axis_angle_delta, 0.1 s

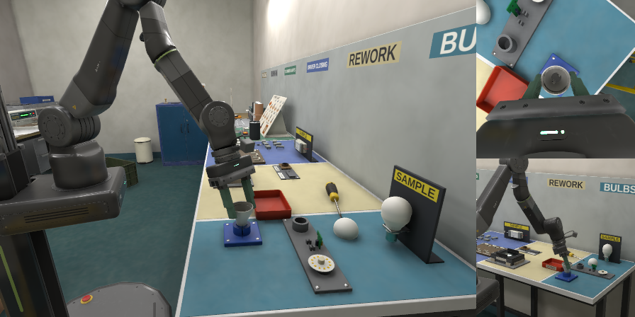R 479 -347 877, 16 -30 -94, -90 -43 -2, 55. Camera 309 -865 1169, 29 91 -29, 95 -31 -2

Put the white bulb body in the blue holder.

position: 0.0 0.0 0.0; rotation: -0.79 -0.53 0.32 0.2; gripper: 7.4
